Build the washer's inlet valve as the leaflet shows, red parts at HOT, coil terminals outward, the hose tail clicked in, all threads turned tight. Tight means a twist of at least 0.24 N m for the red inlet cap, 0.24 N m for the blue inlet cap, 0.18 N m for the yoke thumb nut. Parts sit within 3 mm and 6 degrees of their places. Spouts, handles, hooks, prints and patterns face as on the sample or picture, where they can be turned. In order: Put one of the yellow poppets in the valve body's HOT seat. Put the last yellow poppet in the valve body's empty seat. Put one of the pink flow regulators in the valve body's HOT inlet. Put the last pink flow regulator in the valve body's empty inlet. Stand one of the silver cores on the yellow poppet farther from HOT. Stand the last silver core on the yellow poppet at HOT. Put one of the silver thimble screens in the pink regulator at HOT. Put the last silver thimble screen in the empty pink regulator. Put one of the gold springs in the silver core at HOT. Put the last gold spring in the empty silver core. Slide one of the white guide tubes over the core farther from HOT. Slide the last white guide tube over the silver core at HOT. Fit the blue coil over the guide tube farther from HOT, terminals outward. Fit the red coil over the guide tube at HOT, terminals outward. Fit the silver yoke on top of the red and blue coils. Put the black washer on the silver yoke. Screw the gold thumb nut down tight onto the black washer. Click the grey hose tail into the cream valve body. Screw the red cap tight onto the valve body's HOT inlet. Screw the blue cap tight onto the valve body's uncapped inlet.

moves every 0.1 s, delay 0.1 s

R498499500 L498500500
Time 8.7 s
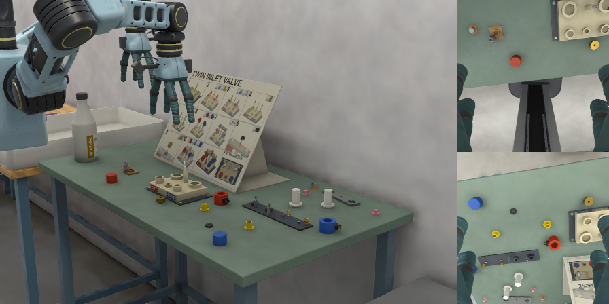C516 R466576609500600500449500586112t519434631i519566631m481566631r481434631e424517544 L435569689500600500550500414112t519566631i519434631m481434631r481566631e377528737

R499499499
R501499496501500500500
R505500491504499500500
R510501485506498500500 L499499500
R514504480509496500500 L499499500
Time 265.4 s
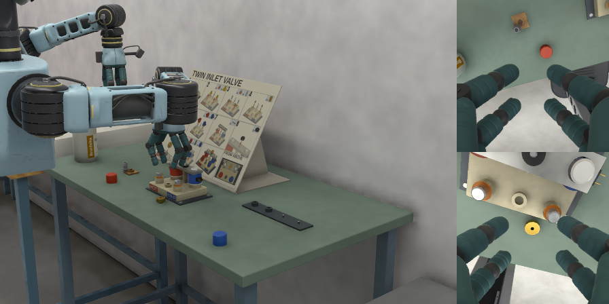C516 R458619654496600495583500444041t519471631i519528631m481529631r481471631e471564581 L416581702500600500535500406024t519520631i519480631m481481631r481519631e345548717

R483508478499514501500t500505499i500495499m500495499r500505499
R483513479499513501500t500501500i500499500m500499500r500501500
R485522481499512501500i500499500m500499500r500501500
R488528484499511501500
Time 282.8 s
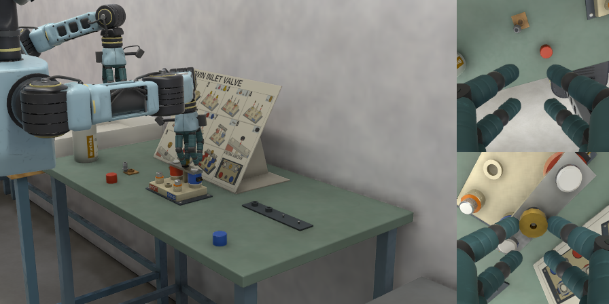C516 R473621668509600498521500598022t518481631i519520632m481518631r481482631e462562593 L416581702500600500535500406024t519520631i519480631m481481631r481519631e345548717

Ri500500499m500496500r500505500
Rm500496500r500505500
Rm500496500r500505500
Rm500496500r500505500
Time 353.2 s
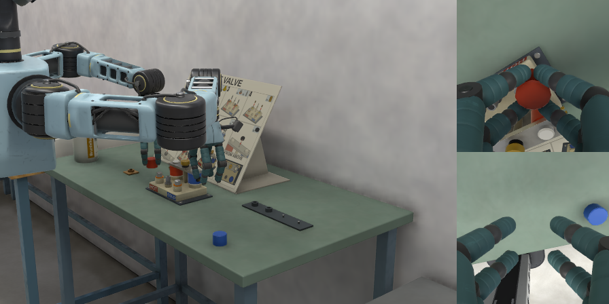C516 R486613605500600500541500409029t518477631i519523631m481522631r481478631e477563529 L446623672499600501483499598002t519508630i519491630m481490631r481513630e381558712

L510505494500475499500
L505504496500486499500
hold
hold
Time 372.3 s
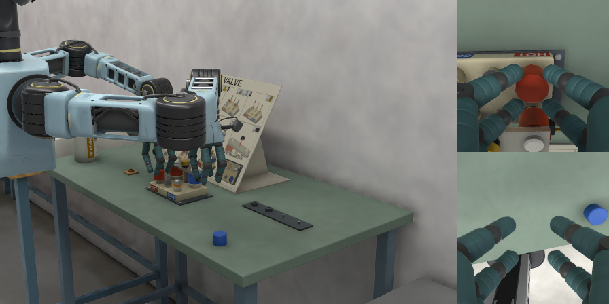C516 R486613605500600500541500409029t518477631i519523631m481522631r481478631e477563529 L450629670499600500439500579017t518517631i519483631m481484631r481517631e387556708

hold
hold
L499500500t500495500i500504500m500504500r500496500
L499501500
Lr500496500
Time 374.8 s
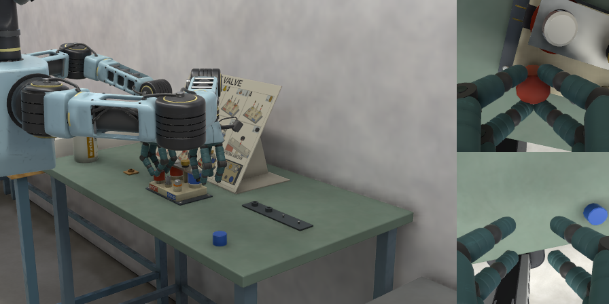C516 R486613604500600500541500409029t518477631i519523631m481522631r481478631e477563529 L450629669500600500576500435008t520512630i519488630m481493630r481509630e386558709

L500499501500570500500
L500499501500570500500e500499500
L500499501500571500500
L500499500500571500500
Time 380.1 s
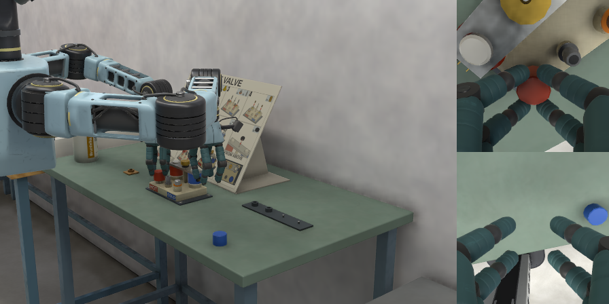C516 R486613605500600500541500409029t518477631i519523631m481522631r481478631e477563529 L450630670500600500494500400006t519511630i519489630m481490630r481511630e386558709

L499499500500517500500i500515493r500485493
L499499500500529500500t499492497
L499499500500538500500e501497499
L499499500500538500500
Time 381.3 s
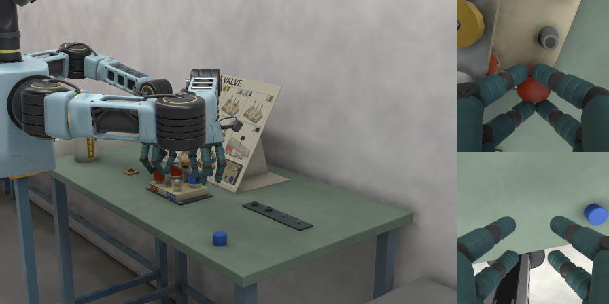C516 R486613605500600500541500409029t518477631i519523631m481522631r481478631e477563529 L450629670500600500442500418002t521506628i519488631m481495628r481510630e386557709

L499501499500514500500m500513493
L499501499500519500500t498494497r500482491
L499501499500520500500
L499500499500516500500
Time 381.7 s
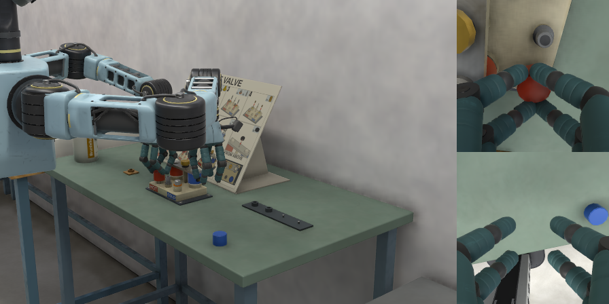C516 R486613605500600500541500409029t518477631i519523631m481522631r481478631e477563529 L450629670500600500434500425001t521505628i519488631m481496628r481509630e386558709

hold
hold
L499500498
hold
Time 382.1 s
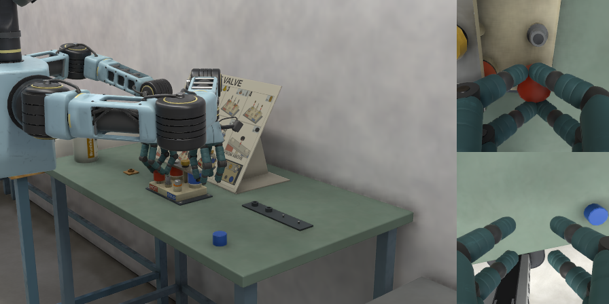C516 R486613605500600500541500409029t518477631i519523631m481522631r481478631e477563529 L450629670500600500425500434000t522504627i519488631m481498627r481509630e386558709

hold
Lt498497499i500518492m500508496r500486493
Lt499503502i500509496m500499500r500494497
Lt499510503i500499499m500489502r500504500
Lt499513504i500496500m500486503r500507501
Lt498515504i500496500m500484504r500507501
Lt498514504i500497500m500484504r500506501
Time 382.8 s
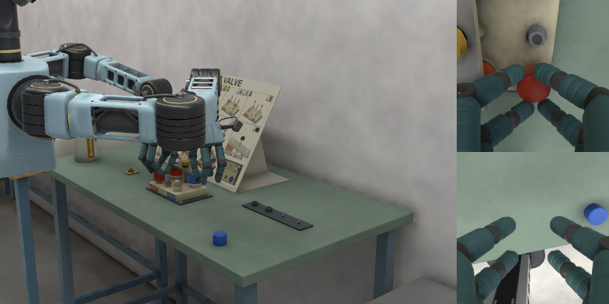C516 R486613605500600500541500409029t518477631i519523631m481522631r481478631e477563529 L450629670500600500425500434007t521508628i519485631m481494628r481513630e386558709

Lt497506502m500486504r500503501
Lt498500500m500488503
L499498500t499497499i500501500m500499500
L499494500i500501500m500504499r500499500
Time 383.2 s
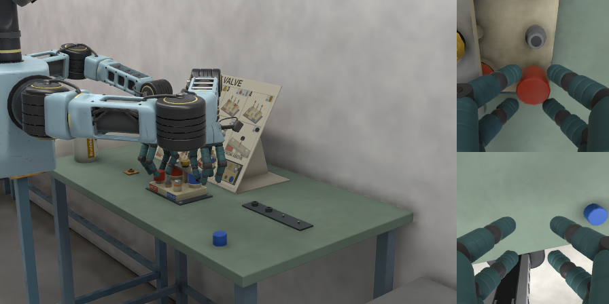C516 R486613605500600500541500409029t518477631i519523631m481522631r481478631e477563529 L450630669500600500424500435021t518519632i519482631m481477632r481518631e386558709

L499487500m500506499
L499481500
L499479500
L499481500
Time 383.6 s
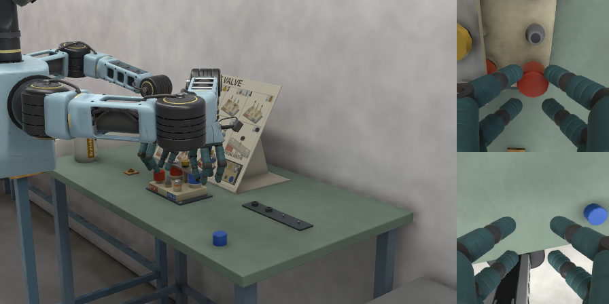C516 R486613605500600500541500409029t518477631i519523631m481522631r481478631e477563529 L450626669500600500424500435018t518517631i519483631m481482631r481517631e386557709

L499487500
L499493500
hold
hold
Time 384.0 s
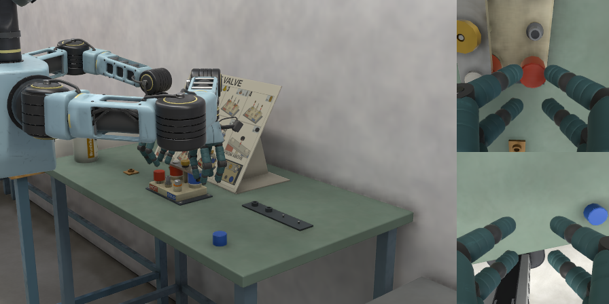C516 R486613605500600500541500409029t518477631i519523631m481522631r481478631e477563529 L450622670500600500424500435018t518517631i519483631m481483631r481517631e385555709

L499499500
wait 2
R500501496500498500500i500499500 L498495501
R501504492500495500500 L497491503
R504508483500489500500 L491486511
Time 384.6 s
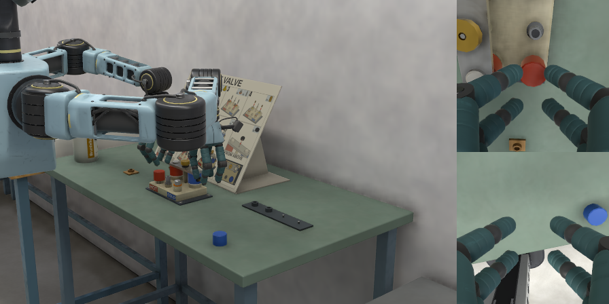C516 R486613604500600500542500409029t518477631i519523631m481522631r481478631e476563529 L450621670500600500424500435018t518517631i519483631m481483631r481517631e385555709

R507512474500483500500 L485483520
R509517465500476500500 L477483532
R511521458500471499500 L470486541e460495516
R512525455500469499500 L466490547
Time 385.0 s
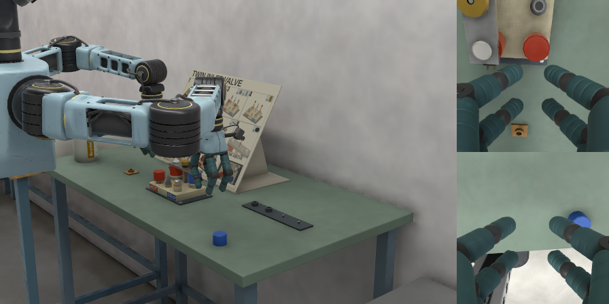C516 R489617596500600500559501419029t518477631i519522631m481522631r481478631e474564522 L445616677500600500424500435018t518517631i519483631m481483631r481517631e379553712

R512528454500469500500 L464493550
R511529460499473500500 L463495551
R509528468499477500500 L464496551
R505524479500484500500 L467496547
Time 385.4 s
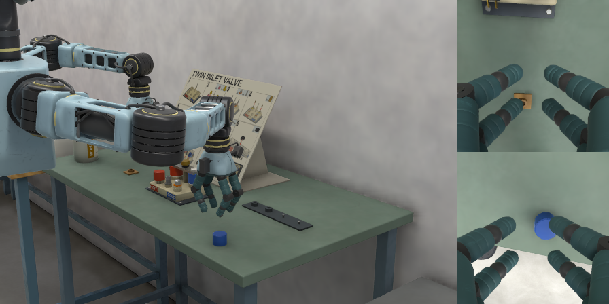C516 R493626582500600500581500442029t518477631i519522631m481522631r481478631e468565511 L435614693500600499424500435018t518517631i519483631m481483631r481517631e364553717

R502518488500490500500 L471497541
R501511494 L478498531
L484498521
L491499512
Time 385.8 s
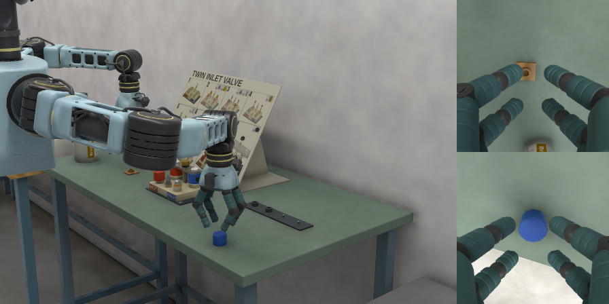C516 R494632578500600500587500451029t518477631i519522631m481522631r481478631e466566508 L426613705500600499424500435018t518517631i519483631m481483631r481517631e351555718

hold
hold
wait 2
R498501500
R498503500
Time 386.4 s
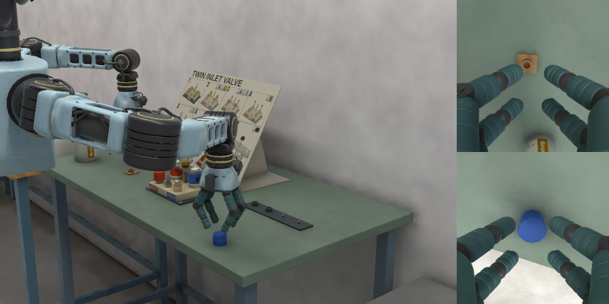C516 R494632578500600500588500452029t518477631i519522631m481522631r481478631e466567508 L425613707500600500424500435018t518517631i519483631m481483631r481517631e349555718

R498508500
R499512500
R499515500
R499516500
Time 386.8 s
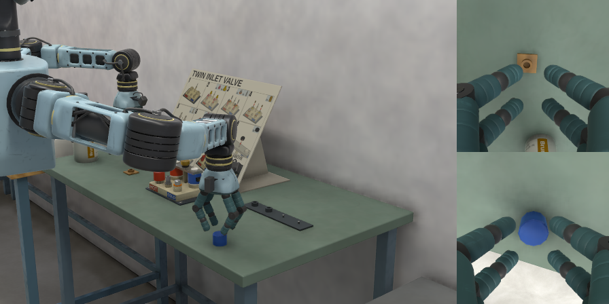C516 R494634578500600500588500452029t518477631i519522631m481522631r481478631e466567508 L425613707500600500424500435018t518517631i519483631m481483631r481517631e349555718

R499513500
R499510499
hold
hold
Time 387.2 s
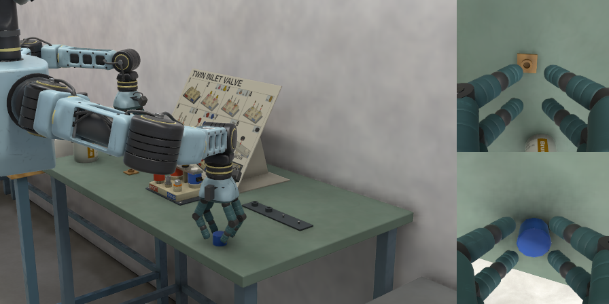C516 R494638578499600500587500452029t518477631i519522631m481522631r481478631e466568509 L425613707500600500424500435018t518517631i519483631m481483631r481517631e349555719

hold
hold
Rt500505500i500495500m500495500r500505500
hold
Rt500505500r500505500
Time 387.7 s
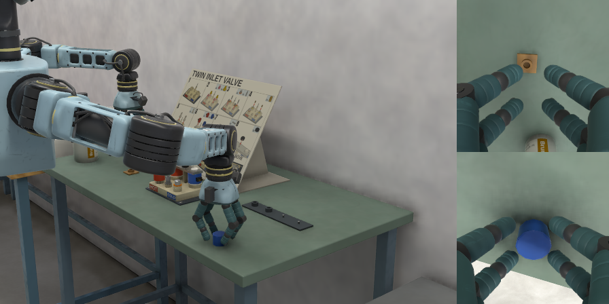C516 R494639578500600500588500452027t518478631i519522631m481522631r481478631e466569509 L425613707500600500424500435018t518517631i519483631m481483631r481517631e349555719

Rt500505500i500495500m500495500r500505500
Rt500505500i500495500m500495500r500505500
Rt500505500m500495500r500505500
Rt500505500i500495500m500495500r500505500
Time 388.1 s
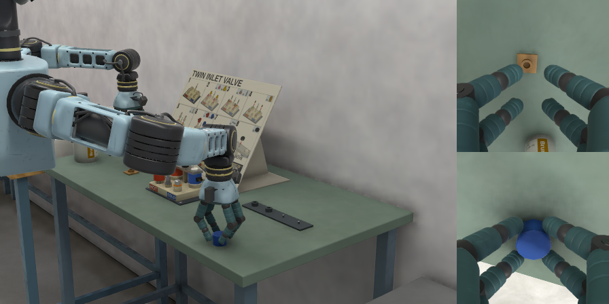C516 R494639578500600500587500452015t518485631i519516631m481516631r481484631e466569509 L425613707500600500424500435018t518517631i519483631m481483631r481517631e349555719

Rt500506500i500495500m500495500r500505500
Rt500500499i500495500m500501500r500505500
Ri500500499m500501500r500503500
Rt500506497i500493497m500492497r500506497
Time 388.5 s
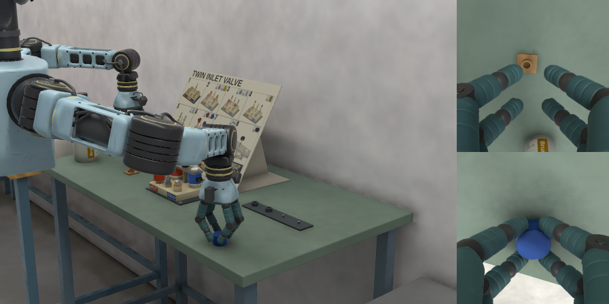C516 R494639578500600500587500452009t518488632i519513632m481513632r481488631e466569509 L425613707500600500424500435018t518517631i519483631m481483631r481517631e349555718

Rt500511496i500488494m500485494r500511494
Rt500512496i500485494m500483493r500513494
R499498500t500508498i500488495m500487495r500510496
R499495500t500507498
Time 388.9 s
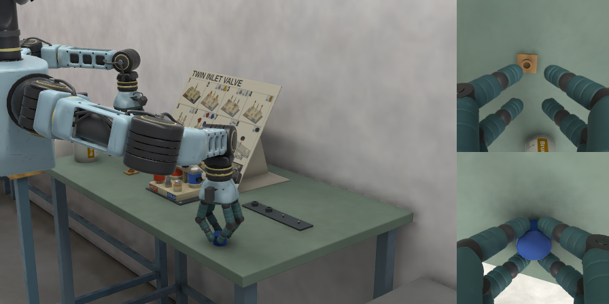C516 R494639578500600500587500452006t519490630i519512631m481512631r481490630e466569509 L425613707500600500424500435018t518517631i519483631m481483631r481517631e349555718

R499490500
R500485500m500489495
R500482500
R499482499
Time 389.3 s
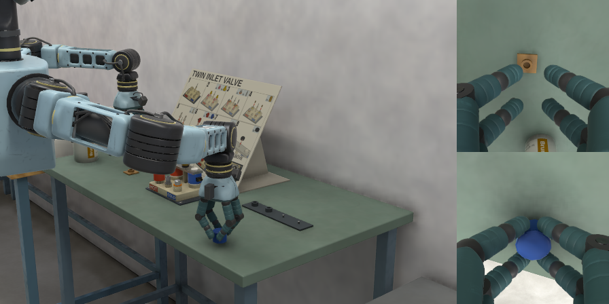C516 R494637578500600500588500452006t519490631i519512631m481511631r481490631e466568508 L425613707500600500424500435018t518517631i519483631m481483631r481517631e349555719

R499485499
R499489500
R499493500
hold
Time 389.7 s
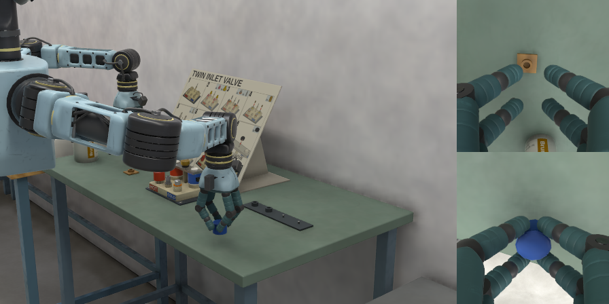C516 R494632578500600500587500452006t519490631i519512631m481511631r481490631e466567508 L425613707500600500424500435018t518517631i519483631m481483631r481517631e349555718

hold
hold
R499495500500499500500
R498489502500497500500
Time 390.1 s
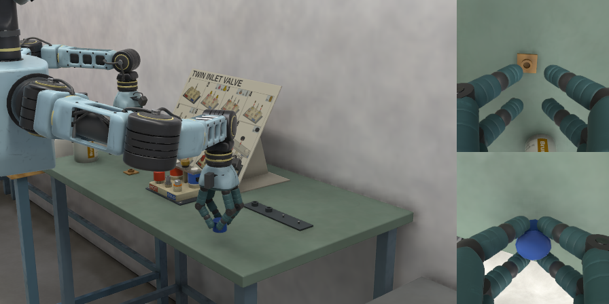C516 R494631578500600500587500452006t519490631i519512631m481511631r481490631e466567508 L425613707500600500424500435018t518517631i519483631m481483631r481517631e349555718

R495482509500491500500
R491477519500484500500
R486477534500473500500e516495524
R481480547500464500500
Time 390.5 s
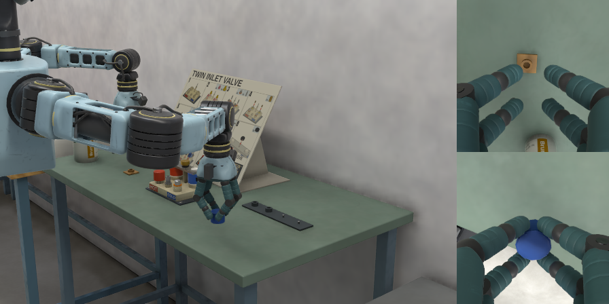C516 R492626582500600500592500462006t519490631i519512631m481511631r481490631e467566509 L425613707500600500424500435018t518517631i519483631m481483631r481517631e349555718

R476487556500458500500
R474493560500455500500t499508497i501488495m501488495r501511495
R473497561500454500500t499509496i501486494m501487494r501513494
R473498561501453500500t499510496i501484493m501485493r501515493
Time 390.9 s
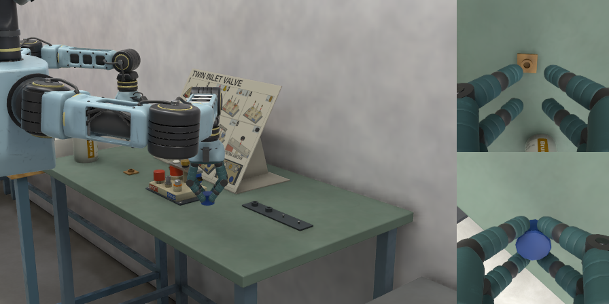C516 R485622600500600499600500506006t519490631i519512631m481511631r481490631e474565522 L425613707500600500424500435018t518517631i519483631m481483631r481517631e349555718

R473499561501453500500i501484493m501484493r501515493
R473499562501453500500i501484493m501484493r501515493
R473499562501453500500i501484493m501484493r501515493
R473499562501453500500i501484493m501484493r501515493
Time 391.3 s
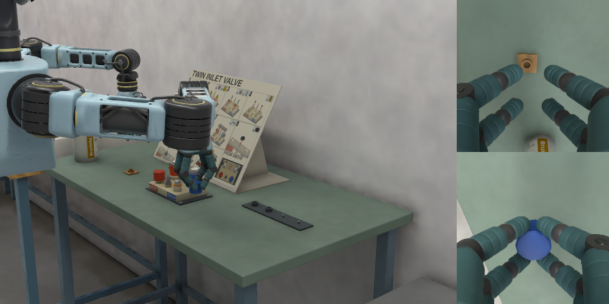C516 R477622619500600499584501555005t519490631i519511631m481511631r481490631e479567541 L425613707500600500424500435018t518517631i519483631m481483631r481517631e349555718

R473500561501453500500
R474501560501454500500
R476502555501458500500
R479504547501464500500
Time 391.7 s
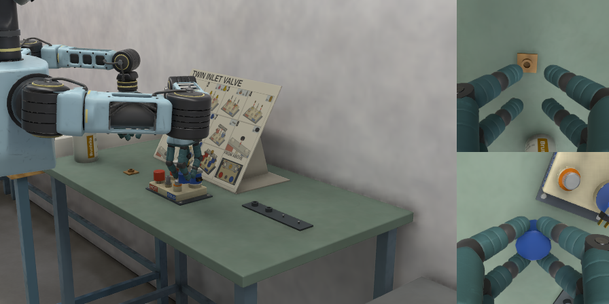C516 R469622639500600499546501589005t519490631i519511631m481511631r481490631e478567561 L425613708500600500424500435018t518517631i519483631m481483631r481517631e349555718

R485505534501473500500
R490506522501482500500
R495505511501490500500
Rt499507498i501489496m501489496r501510496
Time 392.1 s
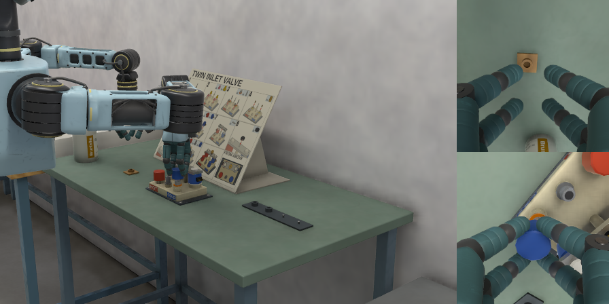C516 R465624651500600499518501598005t519490631i519511631m481511631r481490631e474567574 L425613708500600500424500435018t518517631i519483631m481483631r481517631e349555718

Ri501489496m501489496r501510496
Rt499507497i501489495m501489495r501510495
R499500499501500500500i501489495m501488495r501510495
hold
hold
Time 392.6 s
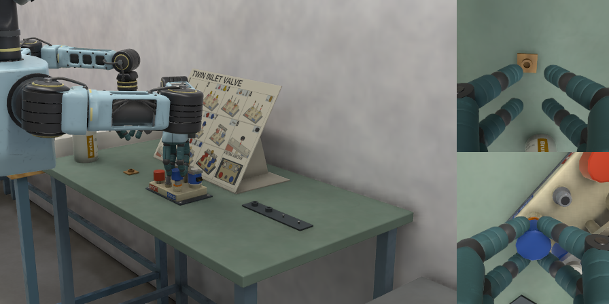C516 R464624651500600500516500599005t519490631i519511631m481511631r481490631e473567576 L425613708500600500424500435018t518517631i519483631m481483631r481517631e349555718

R500500499
R500501499
R500502499
R499503499
R499504499
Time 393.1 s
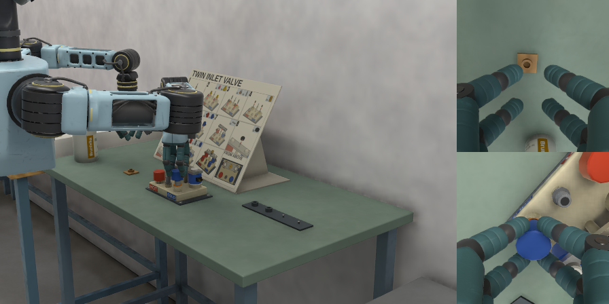C516 R464625652500600500516500599005t519490631i519511631m481511631r481490630e473568575 L425613708500600500424500435018t518517631i519483631m481483631r481517631e349555718

R499504499
R500505499
R500506499
R500508499i501489495m501489495r501510496
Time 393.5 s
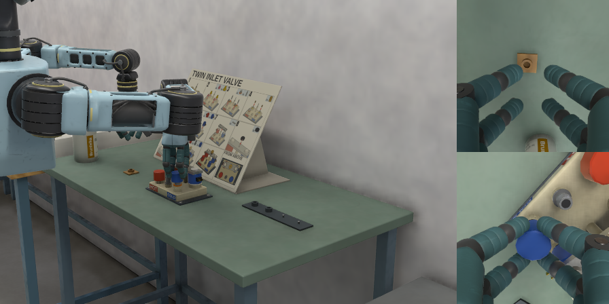C516 R464626652500600500516500599005t519490631i519511631m481511631r481490630e473568575 L425613708500600500424500435018t518517631i519483631m481483631r481517631e349555718

R500508499
R499507498
R499505498
hold
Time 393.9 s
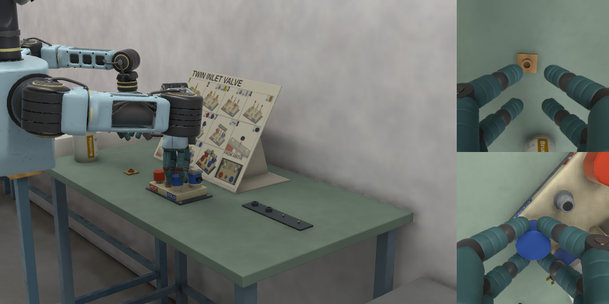C516 R464629652500600500516500599005t519490631i519511631m481511631r481490631e473570576 L425613708500600500424500435018t518517631i519483631m481483631r481517631e349555718

R500501499
hold
hold
hold
R500500499500511500500
